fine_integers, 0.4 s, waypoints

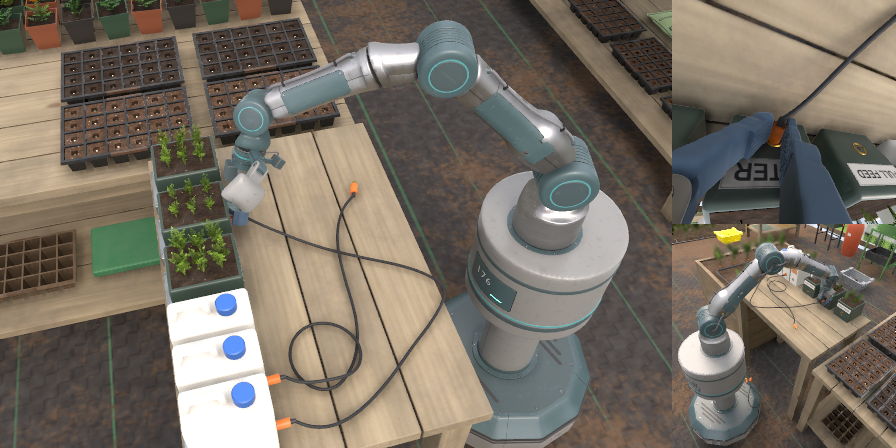R 663 -303 908, 33 15 -93, 22 95 23, 15. Base. Camera 966 598 1973, -34 -56 -76, -86 52 0
66255,-30341,90804,3736,27915,2752,1521,0,0,0

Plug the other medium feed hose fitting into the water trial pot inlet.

66116,-30471,91237,3755,27915,2741,2543,-4,2,0
